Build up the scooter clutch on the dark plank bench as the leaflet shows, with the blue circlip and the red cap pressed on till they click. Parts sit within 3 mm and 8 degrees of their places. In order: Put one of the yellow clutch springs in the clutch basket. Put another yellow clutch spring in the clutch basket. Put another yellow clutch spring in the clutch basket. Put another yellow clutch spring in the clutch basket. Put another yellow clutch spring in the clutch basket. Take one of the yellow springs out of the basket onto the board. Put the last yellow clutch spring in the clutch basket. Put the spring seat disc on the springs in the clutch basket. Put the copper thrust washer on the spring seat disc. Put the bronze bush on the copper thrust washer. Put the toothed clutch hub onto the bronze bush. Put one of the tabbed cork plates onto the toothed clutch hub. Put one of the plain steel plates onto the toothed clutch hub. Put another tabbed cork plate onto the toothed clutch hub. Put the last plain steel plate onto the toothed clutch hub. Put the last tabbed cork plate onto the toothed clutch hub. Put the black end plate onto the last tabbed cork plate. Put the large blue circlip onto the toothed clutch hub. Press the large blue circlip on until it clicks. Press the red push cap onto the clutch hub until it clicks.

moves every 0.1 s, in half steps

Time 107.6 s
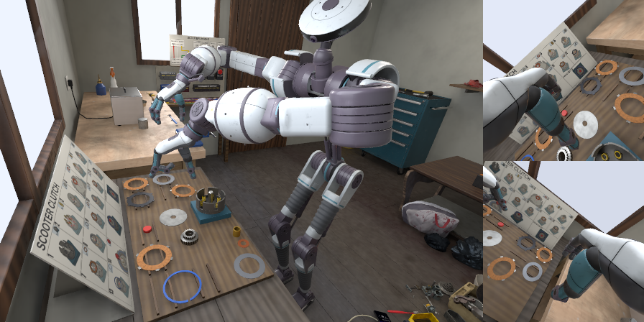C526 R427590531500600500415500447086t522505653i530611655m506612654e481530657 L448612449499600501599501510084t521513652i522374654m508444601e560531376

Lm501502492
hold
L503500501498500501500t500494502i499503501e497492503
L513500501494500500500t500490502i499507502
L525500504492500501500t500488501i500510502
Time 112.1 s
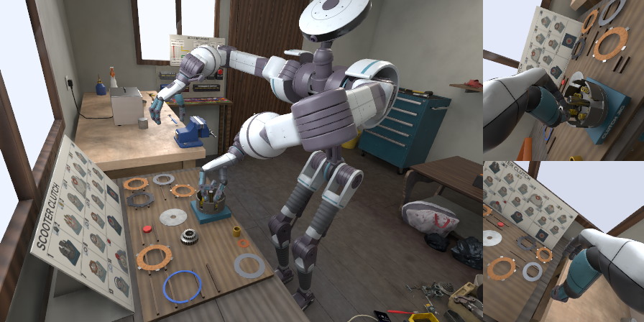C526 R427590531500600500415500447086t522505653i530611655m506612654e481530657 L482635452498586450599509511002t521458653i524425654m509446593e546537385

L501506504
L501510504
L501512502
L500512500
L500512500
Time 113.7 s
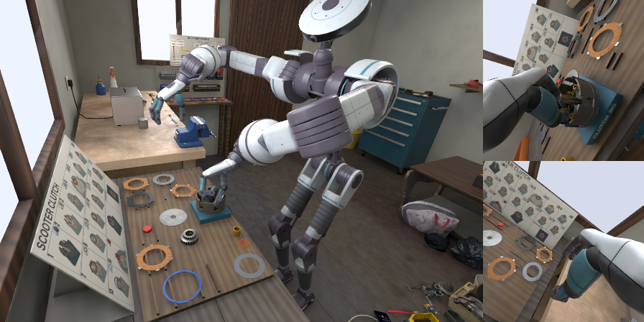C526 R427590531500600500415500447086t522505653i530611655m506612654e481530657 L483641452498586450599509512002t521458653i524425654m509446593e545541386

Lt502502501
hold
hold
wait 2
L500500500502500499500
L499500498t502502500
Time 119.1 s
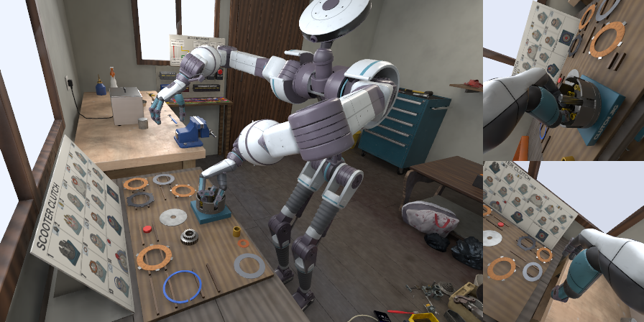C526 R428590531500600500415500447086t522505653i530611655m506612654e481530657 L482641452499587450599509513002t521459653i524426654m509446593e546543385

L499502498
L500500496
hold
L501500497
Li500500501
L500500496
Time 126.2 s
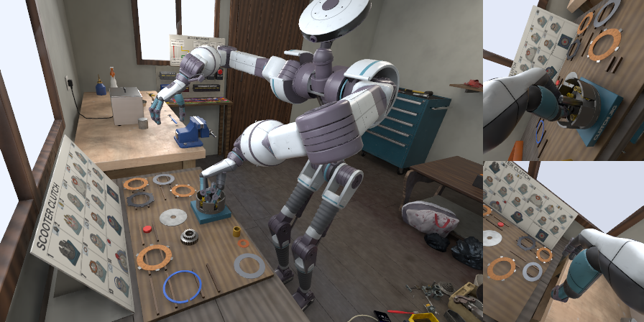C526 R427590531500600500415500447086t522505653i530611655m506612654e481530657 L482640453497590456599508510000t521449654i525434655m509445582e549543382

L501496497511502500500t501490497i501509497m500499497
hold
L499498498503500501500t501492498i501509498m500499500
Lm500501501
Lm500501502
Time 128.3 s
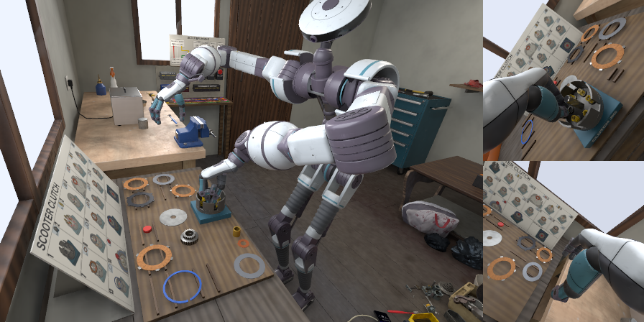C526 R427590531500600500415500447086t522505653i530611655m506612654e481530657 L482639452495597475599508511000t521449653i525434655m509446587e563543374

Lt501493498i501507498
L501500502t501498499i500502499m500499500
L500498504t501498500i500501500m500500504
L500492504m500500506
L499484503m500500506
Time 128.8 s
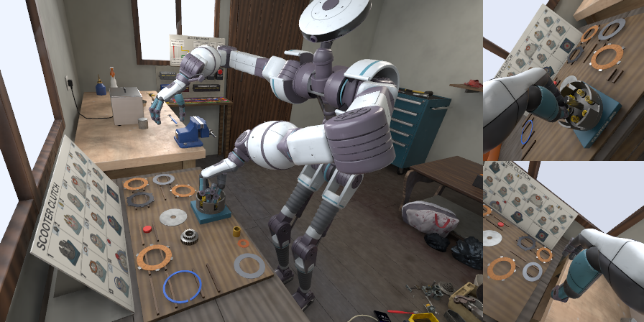C526 R427590531500600500415500447086t522505653i530611655m506612654e481530657 L482638453495597475599508511000t520452654i525435655m509446588e562543374

L500474500t501497499
L499470498m500500503
L501480497
hold
hold
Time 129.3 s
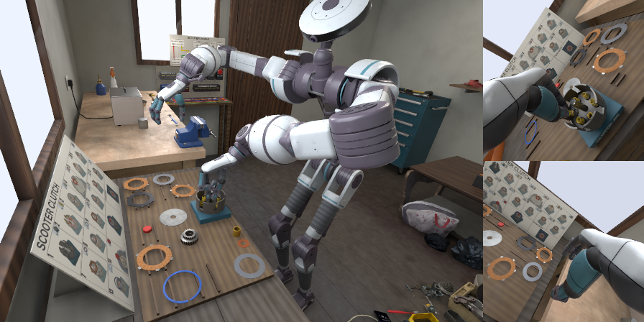C526 R428590531500600500415500447086t522505653i530611655m506612654e481530657 L482634453495597475599508512000t520451654i525435655m509446593e564540374

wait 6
Li501500500
Li501500500
Li500499500
Li499500500
hold
Lt501498499
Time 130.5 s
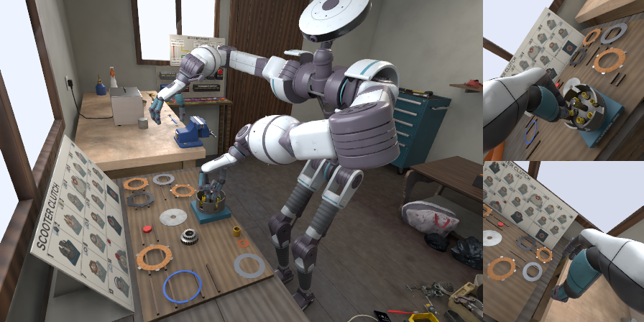C526 R427590531500600500415500447086t522505653i530611655m506612654e481530657 L482634453495597475599508511000t521451654i525434656m509446593e564540374

Lt501497499
Li501502499
Lt501496499i501503499m500500499
Lt501495499i501504499m500500498
Lm500500496
L498502501496502500500i500503499m500500498e489492506
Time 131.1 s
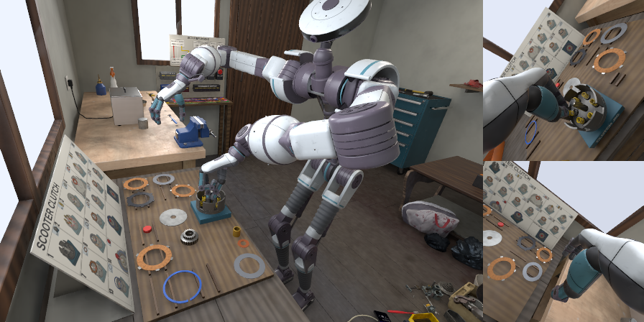C526 R427590531500600500415500447086t522505653i530611655m506612654e481530657 L482634453495597475599508511000t521450654i525434656m509446590e564540374

L498506501485504499500t501502499i500498500m499500500e471490515
L496510501477506500500t501507499i499492500m500500503
L497512503474506499500t500508499i498485501m500500503
L499512503474506499500i498488500
L498510501477506500500i499496499
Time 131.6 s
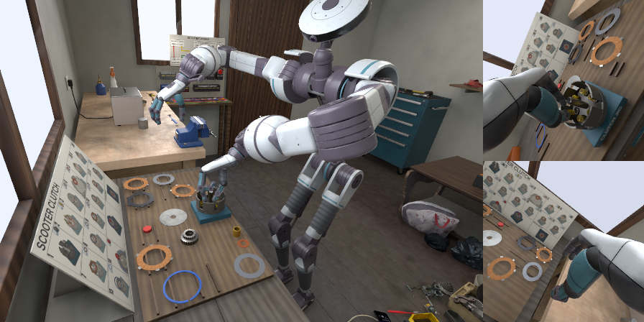C526 R427590531500600500415500447086t522505653i530611655m506612654e481530657 L481636452494591459599509505003t521458653i524423656m509446592e554539379

L500508500483504500500t500501500e466494523
L500504500491502499500e480492514
hold
hold
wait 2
L500502500
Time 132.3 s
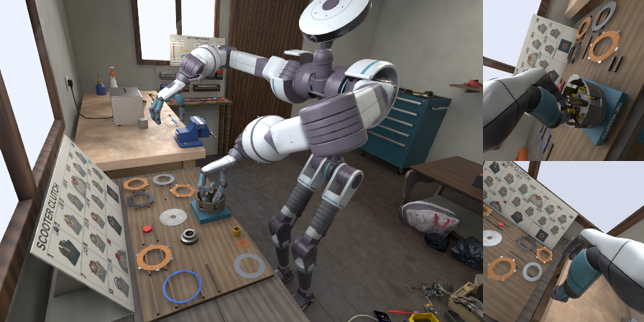C526 R427590531500600500415500447086t522505653i530611655m506612654e481530657 L481637452494587452600509503004t521459653i524424655m509446593e550539382

L498508501
L498512501
L501514502
L500512500
L500512500
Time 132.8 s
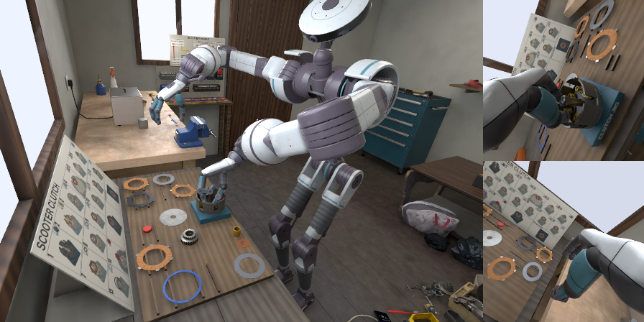C526 R427590531500600500415500447086t522505653i530611655m506612654e481530657 L481639452494587452600509503004t521459653i524424655m509446593e550541382

L500510500
L500512500
L499512498
L499512498
L501508497
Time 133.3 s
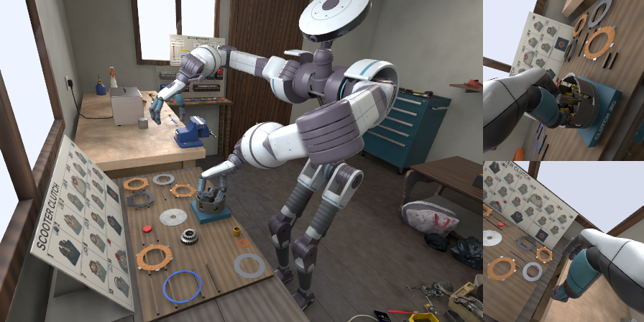C526 R427590531500600500415500447086t522505653i530611655m506612654e481530657 L481642452494587452600509503004t521459653i524424655m509446593e550543382

hold
L501502497
L499500498t501500501
L499500498
L499500498
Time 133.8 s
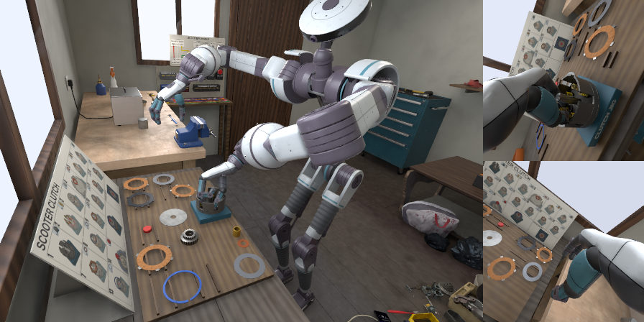C526 R427590531500600500415500447086t522505653i530611655m506612654e481530657 L481643451494588452600509503003t521459653i524424655m509446593e550543382

L499500496t501500500
L500500500
Lt501500500
hold
hold
hold
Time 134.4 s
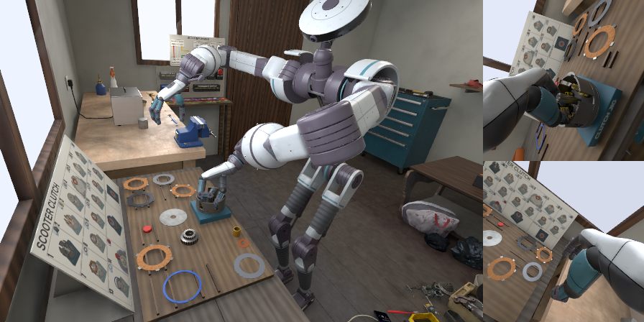C526 R427590531500600500415500447086t522505653i530611655m506612654e481530657 L481643451494588452600509503003t522459653i524425655m509446593e550543382

hold
Lt500499500i500499501
Lt500498500i500502501
L499500498t500496499i500502499m500500499
Lt500496499i501504499m500500497
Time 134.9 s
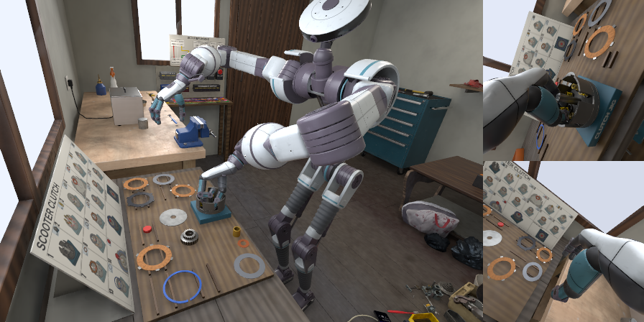C526 R427590531500600500415500447086t522505653i530611655m506612654e481530657 L481643451494588452600509503001t522457653i524426655m509446592e550543382

Lt499500500i500502500m500500501
Lt500499500i500501500m500500501
Lt500498499m500500499
Lt500497499i500502499m500500497
Lm500500496
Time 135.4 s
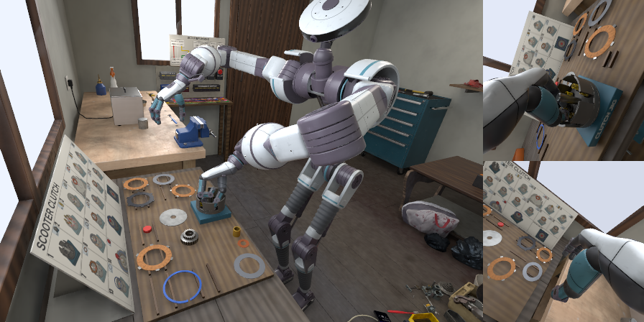C526 R427590531500600500415500447086t522505653i530611655m506612654e481530657 L481643451494588452600509503000t522456653i524428654m509446590e550543382

Lm500500497
hold
Lt500496500
L498500501498502501500i500502500m500500498
L499498503t500496499
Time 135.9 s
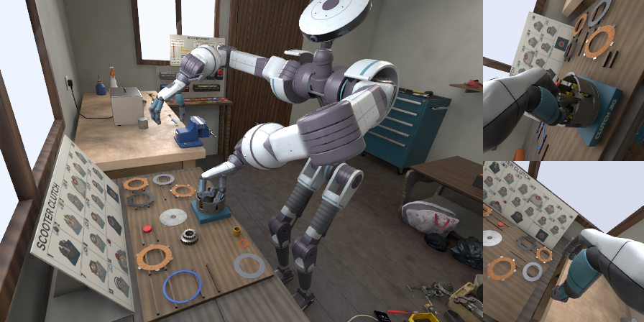C526 R428590531500600500415500447086t522505653i530611655m506612654e481530657 L481642451493587451600509502000t521456654i524429655m509445587e550543382

L500494504503502501500
L500490504511500500500
L499490503517500500500
L501492502521500499500
L503496501521500499500t500499500i500501500
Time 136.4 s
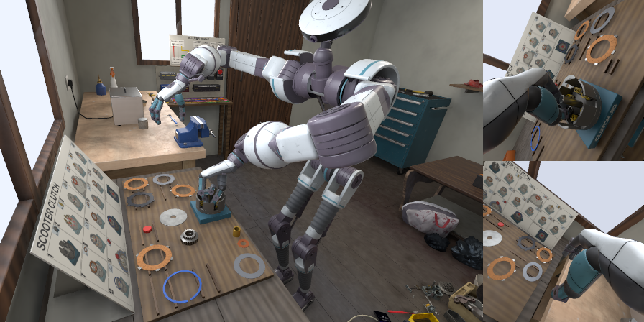C526 R427590531500600500415500447086t522505653i530611655m506612654e481530657 L481641453493592462600508503000t522452652i524430654m509446586e555543379

L503498501519500499500t500502501i500500501m500500507
L500500500513500500500t499499501i500503501
Lt500498501i501504501
Lt500496500i501505499
Lt500498500i500505499
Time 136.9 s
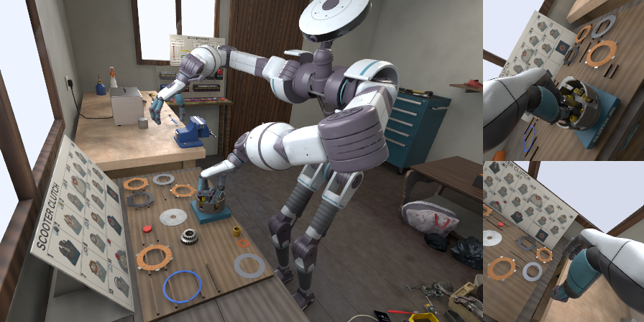C526 R427590531500600500415500447086t522505653i530611655m506612654e481530657 L481641453494595469600508503000t521452654i525435655m509446593e560543376

Lt500495499i500505499m500500498
L502500499t500496499i500502499m500500496
L501500497
L501500497t501494498i501506498
L501500497t501493498m500500498
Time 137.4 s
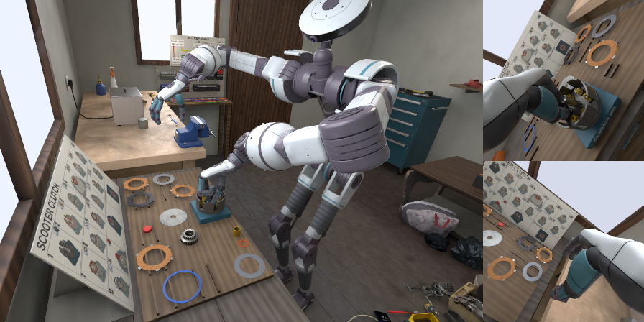C526 R427590531500600500415500447086t522505653i530611655m506612654e481530657 L481641453494595469600508504000t521452654i525437655m509446589e560543376

Li501504499m500500497
L501500497t500494498
Li501503499
L499500498t500497499i500499500m500500502
L499500498m500500503
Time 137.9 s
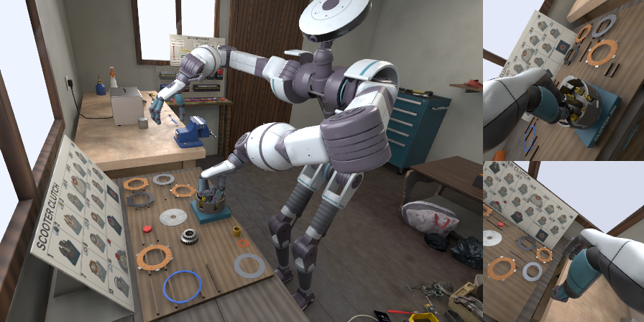C526 R427590531500600500415500447086t522505653i530611655m506612654e481530657 L481641452494595469600508503000t521452654i526437655m509446587e561543375

L499500496t500498499i500498500m500500504
Li500498500m500500503
L500500500t500497499m500500502
Lt500496499
hold
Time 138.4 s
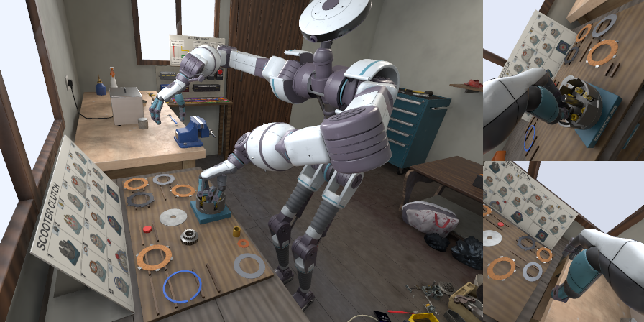C526 R427590531500600500415500447086t522505653i530611655m506612654e481530657 L481641452494595469600508503000t521453654i526437655m509446591e561543375

hold
hold
hold
hold
Lt500497499
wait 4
Lm500500499
hold
hold
L499500498i500497501
L499500496504500500500
L500498496509500501500i500497500
L502496495515500499500t500496498i500501499m500500498
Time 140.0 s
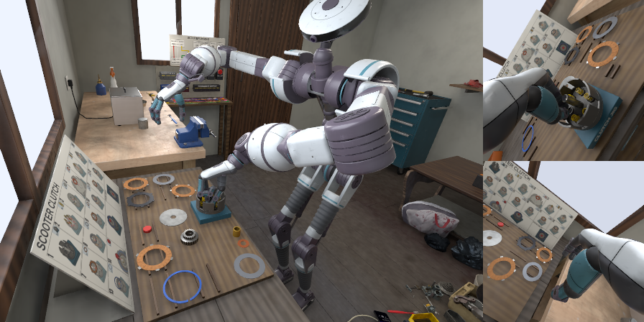C526 R427590531500600500415500447086t522505653i530611655m506612654e481530657 L481640452493596472600508504000t521452653i526436655m509446590e563544374

L502496493519500499500t500493498i500504498m500500496
L500498494517500500500t501494499i500501500
Lt501493498i500501499m500500497
L499500498t501494499i500503499m500500497
Lm500500497
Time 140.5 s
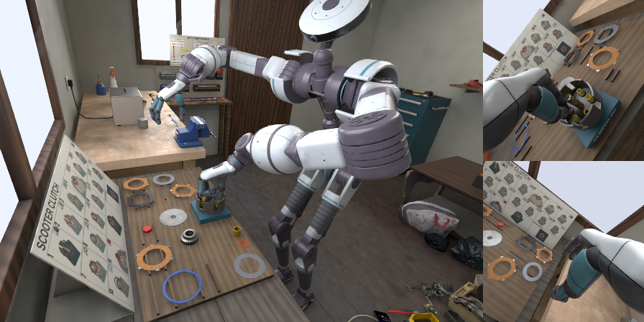C526 R428590531500600500415500447086t522505653i530611655m506612654e481530657 L481640452494598481600507504000t520449652i526440654m509445585e569544371

Li500502499m500500497
Li500502499
Lt502494499i500503499m500499498
hold
L500502500t504491498i500503499
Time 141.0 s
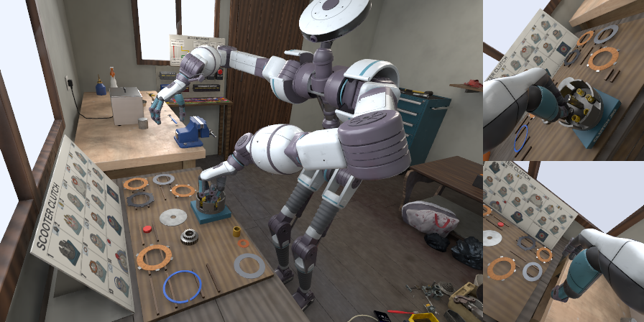C526 R428590531500600500415500447086t522505653i530611655m506612654e481530657 L481640452494598481600507504000t519449653i526440654m509445581e569544371

L500502500i501504499
L501502502
L501500502
L500500504t503495499i500504499
L500494504i500505498m500501501
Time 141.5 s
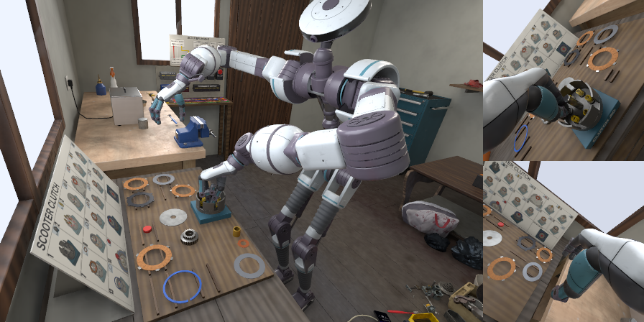C526 R427590531500600500415500447086t522505653i530611655m506612654e481530657 L481640452494598481600507504000t518450653i526438654m509445581e568544371

L500486504t504499500i499497501m500501502
L500476500t504499500m500501503e500480500
L500470496t505500499i499494501m500500505e504474499
L500472496t504503499i499494500m500500508
Lt504504500i499492501m500500508
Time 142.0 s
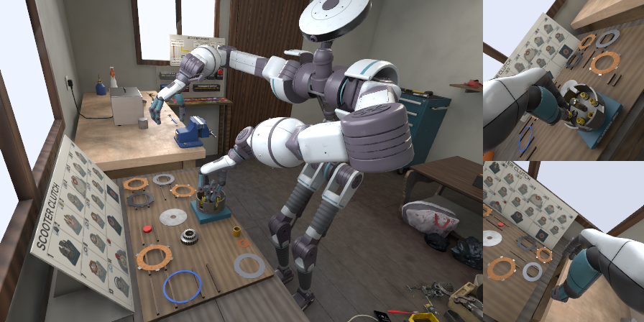C526 R428590531500600500415500447086t522505653i530611655m506612654e481530657 L481634452494598481600507504000t519453653i525436655m509446589e569540371

Lt502502500i498492501
Lt501501500i499493500
Li499495500
hold
hold
hold
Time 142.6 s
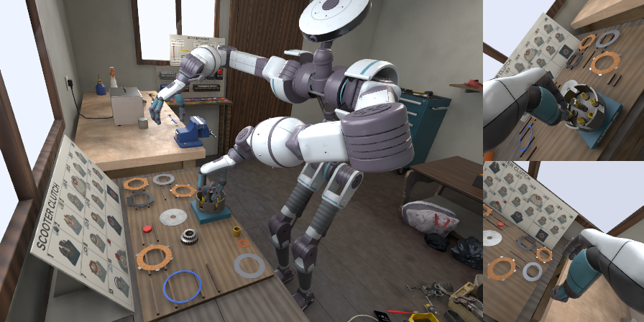C526 R427590531500600500415500447086t522505653i530611655m506612654e481530657 L481634452494598481600507504000t521455653i524429655m509446593e569540371

L500490500492500501500
L499480503483500500500
L500472504477500500500
L500470506472500500500e449470528
L500476504477500500500e453472528
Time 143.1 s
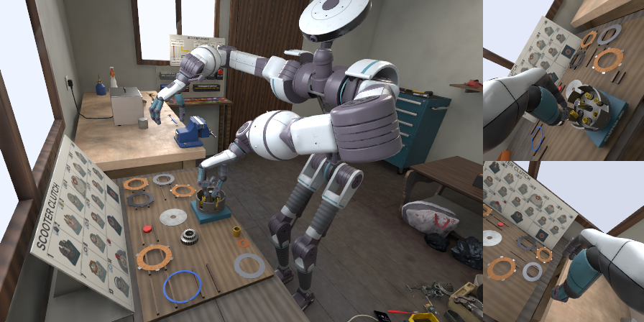C526 R427590531500600500415500447086t522505653i530611655m506612654e481530657 L481630452493595470600508503000t521455653i524429655m509446593e562536374

L500482504483500500500
L501492502
L500496500496500500500
hold
hold
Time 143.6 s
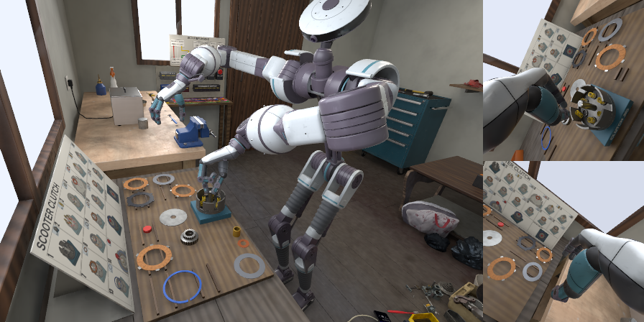C526 R428590531500600500415500447086t522505653i530611655m506612654e481530657 L481626452493591460600509502000t521455653i524429655m509446593e557533377

hold
hold
hold
L500514500496502501500t500501500i500499500
L500526500492504501500t500504500i499495499
L499536503489506500500t500506500i499494499
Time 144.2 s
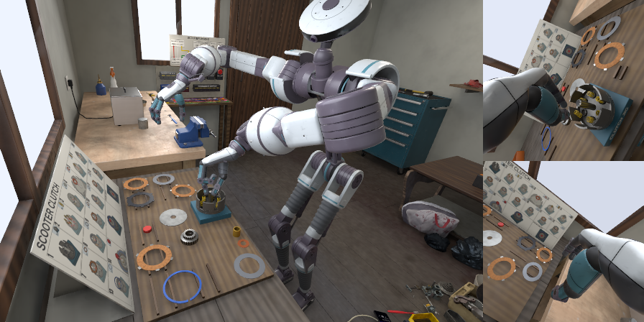C526 R428590531500600500415500447086t522505653i530611655m506612654e481530657 L481628452492591458600509501000t521455653i524429655m509446593e556535378

L499534503489506500500i499495500e476516515
L499532503490506502500e478514515
L501526502492504501500e483512511
L501516502
L500508500498502501500
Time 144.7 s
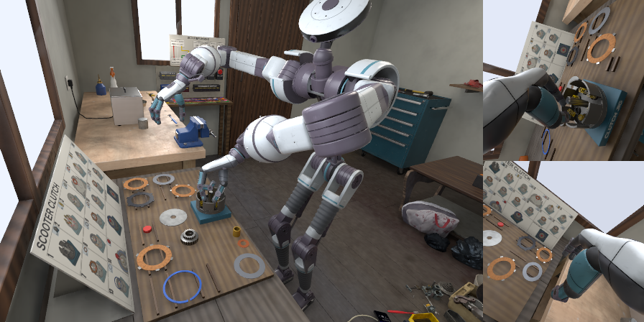C526 R427590531500600500415500447086t522505653i530611655m506612654e481530657 L481636452490587451600509496006t521461653i523423655m509446593e551538381

hold
hold
hold
L500502500
L500508500
L500512500
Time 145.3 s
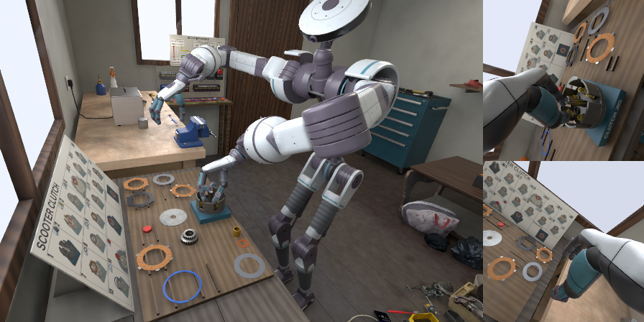C526 R427590531500600500415500447086t522505653i530611655m506612654e481530657 L481637452490587451599509496006t521461653i523423655m509446593e552539381

L500512500
L500510500
L500510500
L500510500
L500508500
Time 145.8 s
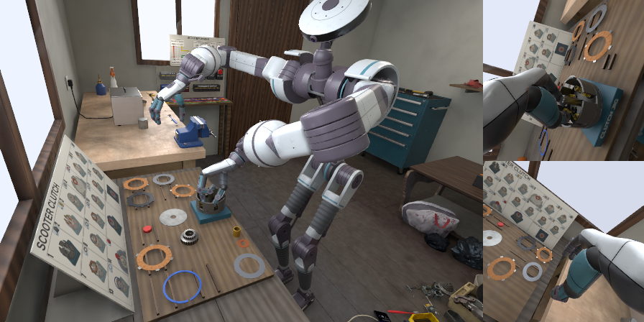C526 R427590531500600500415500447086t522505653i530611655m506612654e481530657 L481639452490587451599509496006t521461653i523423655m509446593e551541381

L501508502
L501508502
L500506500e495498504
hold
hold
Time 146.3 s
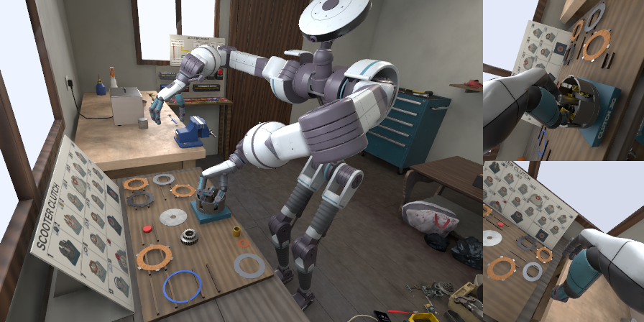C526 R427590531500600500415500447086t522505653i530611655m506612654e481530657 L481641452490587451599510496006t521461653i523423655m509446593e551542382

hold
L502500499499496498500t500498500i500502500
L502500499499494498500t501497499i501504499m500500499
L502500499500492500500t500499500i500502500m499500500
L501500497500492500500t500499500
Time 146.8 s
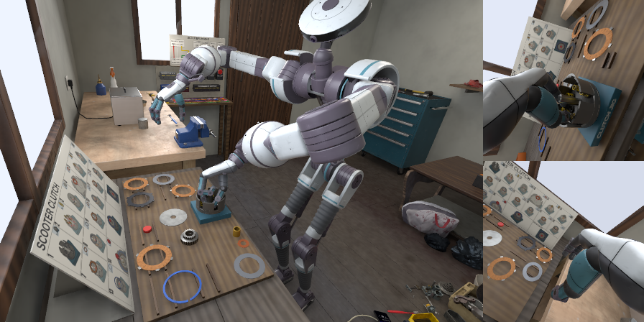C526 R427590531500600500415500447086t522505653i530611655m506612654e481530657 L481641452492587451600509500003t521459653i524426655m508446592e550542382

L501500497500492500500m500500501
L501500497500494500500
L501500497500494500500
L501500497500494500500
hold
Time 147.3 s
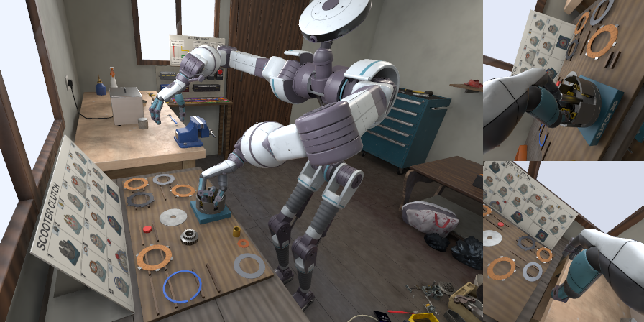C526 R427590531500600500415500447086t522505653i530611655m506612654e481530657 L482641452495587450599509505003t521459653i524425655m509446593e549544383

hold
hold
Lt500497500i501504500
L498498501498502501500t500499500i500503499m500500499
Lt500497500i500504499m500500497
Li500501500m499500500
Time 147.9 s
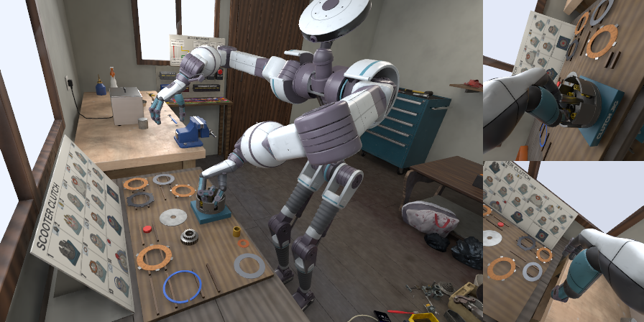C526 R427590531500600500415500447086t522505653i530611655m506612654e481530657 L481641452494586450599509505000t522457653i524429654m509446592e549544383

Lt500499500i500501500m500500501
Lt500498499i500502499m500500498
Lt500497499i500503499m501500496
hold
Li500502500m500500496
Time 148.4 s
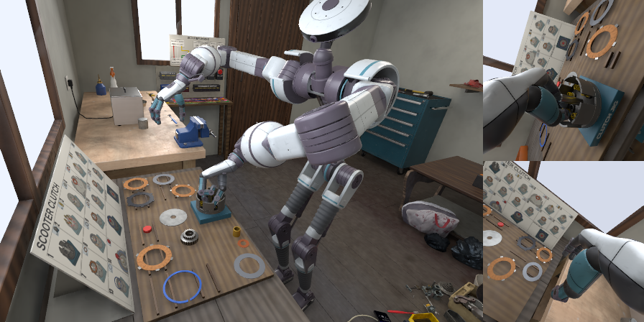C526 R427590531500600500415500447086t522505653i530611655m506612654e481530657 L481641452494586450599509505000t522455653i524430654m509446589e549544383

hold
L502500499502500499500
L501500497508500499500
L500498496515500501500m500500499
L500496496520500501500e538494475
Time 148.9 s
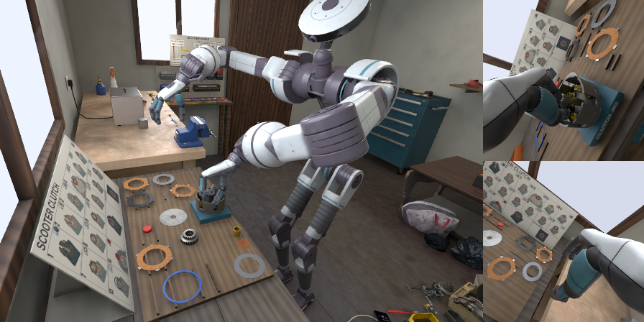C526 R427590531500600500415500447086t522505653i530611655m506612654e481530657 L482641452494589456599509505000t522454652i525431654m509446586e552544381

L500494496522500500500
L500494496522500500500
L500496496520500501500
L500498496520500501500
L500496496520500501500
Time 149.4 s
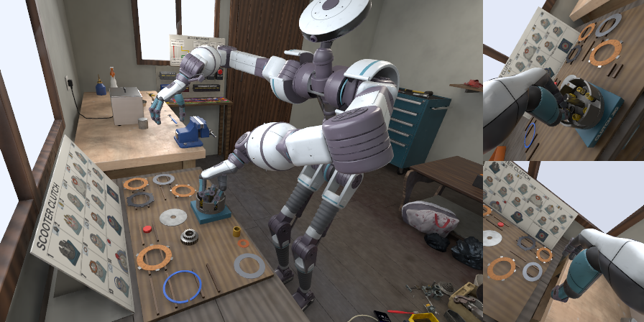C526 R427590531500600500415500447086t522505653i530611655m506612654e481530657 L482640451494596472599508507000t522454652i525431654m509446585e562543375

L500498496513500501500
hold
hold
hold
L500500500501500504500
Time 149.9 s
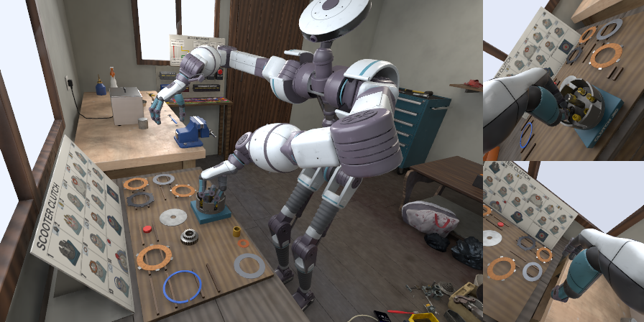C526 R427590531500600500415500447086t522505653i530611655m506612654e481530657 L481640451493597475599509507000t522454652i525431654m509446585e565544373

L503500501501500508500
L504500500500500511500
L504500500500502511500e509510496
L502502499500502513500
L502502499499500513500
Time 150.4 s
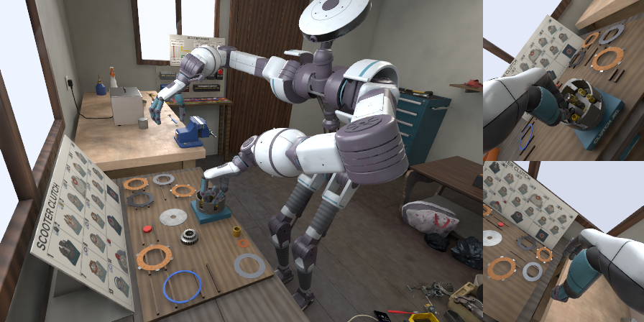C526 R427590531500600500415500447086t522505653i530611655m506612654e481530657 L482640451484596476598518507000t522454652i525431654m509446585e568547372

L502502499498500511500
L503500501499500509500
L502502499500500506500
hold
Li500501500
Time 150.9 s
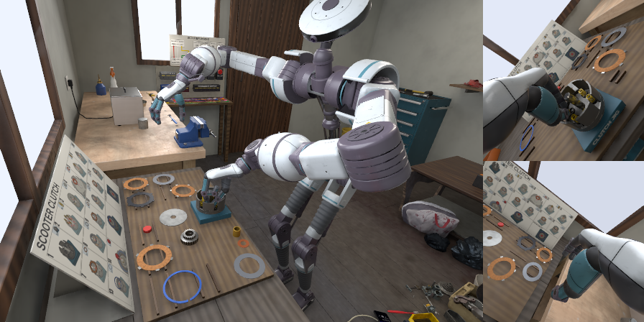C526 R428590531500600500415500447086t522505653i530611655m506612654e481530657 L482640451479595475597524507000t522453652i525431654m509446585e570550371

hold
hold
hold
L498500501i500499500
L498500501499500498500t500501500
